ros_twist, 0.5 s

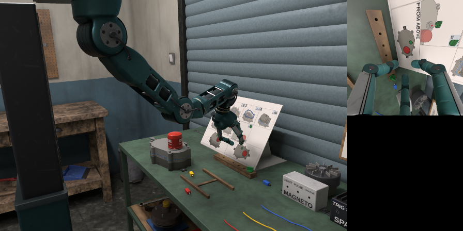R 642 135 124, 50 -8 -86, 69 -57 45, 34, tips 0 -25 152, 22 13 153, -22 13 153. Base. Camera -97 -761 520, 43 87 -24, 89 -45 -5

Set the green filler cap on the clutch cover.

twist: {linear: {x: -0.010, y: -0.072, z: -0.009}, angular: {x: 0.30, y: 0.23, z: -1.16}}
gripper: {position: 0.034}
thumb: {thumb_x: 0.000, thumb_y: 0.000, thumb_z: 0.000}
index: {index_x: 0.000, index_y: 0.000, index_z: 0.000}
middle: {middle_x: 0.000, middle_y: 0.000, middle_z: 0.000}
cmd_vel: {linear: {x: 0.000, y: 0.000}, angular: {z: 0.000}}
